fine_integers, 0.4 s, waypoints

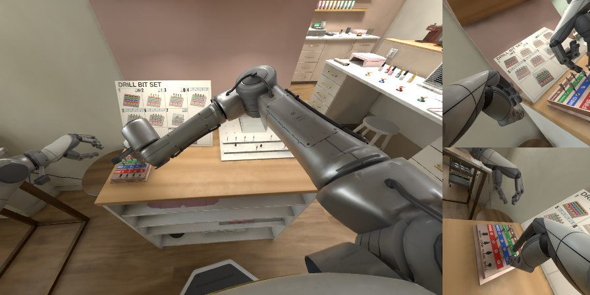R 588 208 54, 6 4 -100, 82 57 7, 4, tips 16 36 135, 17 65 136, 6 47 80, -11 43 71. L 669 382 76, 47 -33 -82, -67 47 -57, 15, tips 16 -35 134, 24 -66 136, 6 -66 135, -11 -67 131. Base. Head -14 45. Camera 134 -17 519, 68 -17 -71, -24 -97 0
58842,20764,5383,14352,27534,957,421,1607,3576,13463,1695,6536,13577,648,4697,8021,-1083,4344,7133,66949,38189,7572,-12674,24502,-7733,1459,1603,-3518,13407,2437,-6578,13559,637,-6614,13542,-1113,-6692,13131,0,0,0,-2440,7850

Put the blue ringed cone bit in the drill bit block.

59137,16282,8687,13573,27941,956,410,1589,3565,13465,1683,6543,13575,620,4710,7967,-1081,4354,7086,66939,38204,7575,-12671,24503,-7716,1434,1553,-3464,13494,2436,-6596,13565,634,-6607,13594,-1116,-6770,13136,-1,3,4,-2418,7844
